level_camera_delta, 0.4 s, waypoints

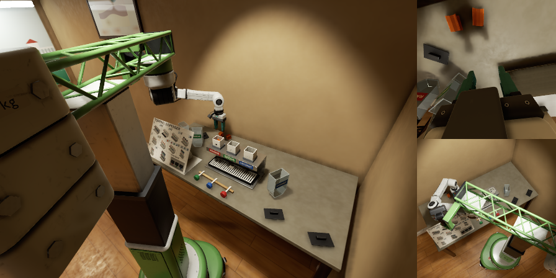R 29 723 1225, 0 100 0, 78 0 -63, 53. Base. Camera 890, -4 55 83, 100 8 0

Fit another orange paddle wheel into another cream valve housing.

R512581644500502500500 B500500500
